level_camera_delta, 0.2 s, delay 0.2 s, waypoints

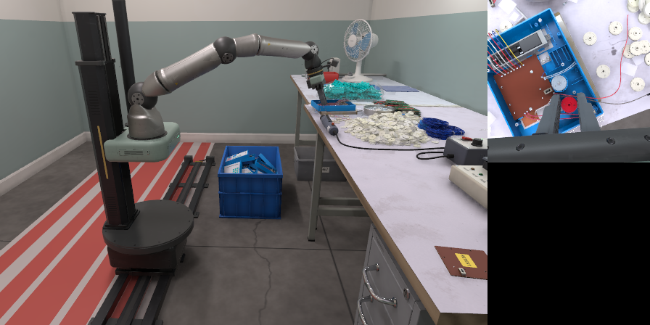R 346 292 1412, 33 94 -11, -31 0 -95, 22. Base. Camera 561, 0 38 93, 100 0 0

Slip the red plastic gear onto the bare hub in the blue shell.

R500504500500500501498 B500500500
